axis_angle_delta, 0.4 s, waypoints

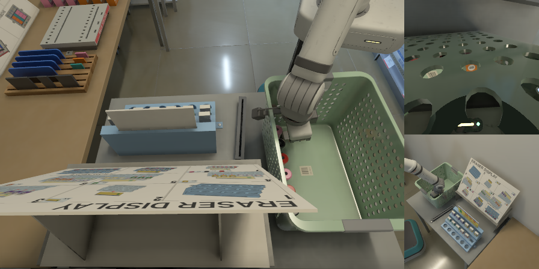R 544 -68 851, -25 16 -96, -91 -37 17, 36. Camera 931 -164 1427, -45 -22 -86, -32 94 -7

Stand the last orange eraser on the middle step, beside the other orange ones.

position: -0.4 -0.2 -2.9; rotation: 0.22 0.72 0.66 0.7
